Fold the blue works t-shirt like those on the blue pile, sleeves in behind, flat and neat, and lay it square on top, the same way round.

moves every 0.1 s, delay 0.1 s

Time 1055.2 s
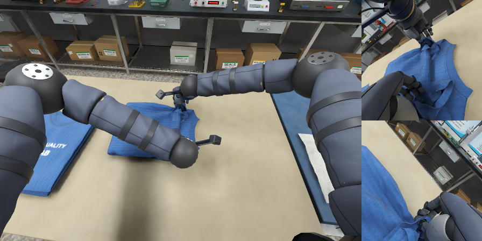C548 R499621387499600505475495597000t516553618i523558626m504554624r488550622l472552610e572543327 L495625334496599510530511405052t515484625i521418626m504417625r488421621l472419609e434542317 E493549

L500500499t504459486i500523495m500514497r500504500l500503500
Lt503470489i499519496m500513498r500507500l500507500
L501500498501500500500t501488495i500510498m500509499r500508500l500508500
Lt500501501i500504500m500503500r500505500l500505500
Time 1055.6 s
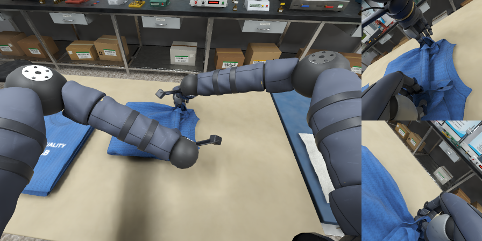C548 R499621387499600505475495597000t516553618i523558626m504554624r488550622l472552610e572543327 L495624334497599510530511405004t517452617i521435623m504431623r488426621l472424609e433543317 E493549

L500500498t498515505i500498501m500499501r500501500l500501500
L500500498t498524507i500493502m500496502r500497500l500497500
Lt498522506i500494502m500497502r500499500l500499500
L501500499501500500500m500499501
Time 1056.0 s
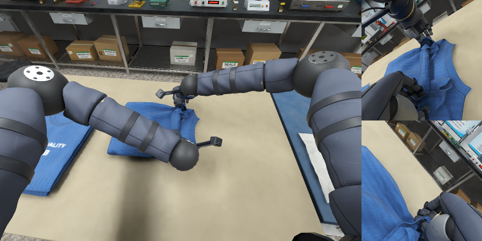C548 R499621387499600505475495597000t516553618i523558626m504554624r488550622l472552610e572543327 L495624333497599511530511405023t516469623i521432625m504430625r488428621l472426609e434544317 E493549

L501500498t500502501i500502500m500502500r500503500l500503500
Lt500493499m500501499r500506500l501506500
L500500498501500501500t501483496i500507498m500503499r500506500
L500500498t502472491i500513496m500506498
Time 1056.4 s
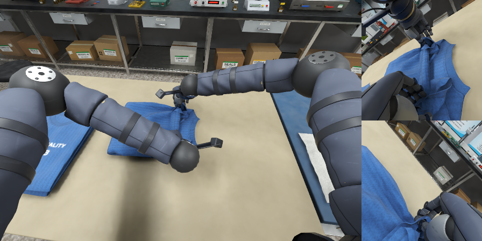C548 R499621387499600505475495597000t516553618i523558626m504554624r488550622l472552610e572543327 L495624333496599512530513405027t515473624i521432625m504431625r488432622l472430609e434544317 E493549

L501500498t504465484i499519494m500510497l500502500
L501500498501500500500t504471485i499517494m500510497r500502500l500502500
Lm500509497r500503500l500503500
L501500498501500500500t504477487i500517494m501509497r500504500l500503500
